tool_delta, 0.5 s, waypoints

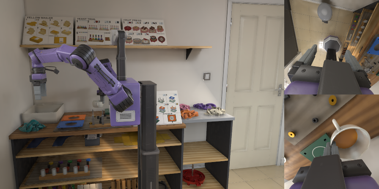R -388 441 2051, 1 100 -1, -97 1 26, 6. L -552 210 1148, 0 100 0, -17 0 99, 94. Base. Camera 1417, 0 17 98, 100 0 0

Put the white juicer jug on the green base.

R500499499500500500494 L499499500500500500500 B371500500
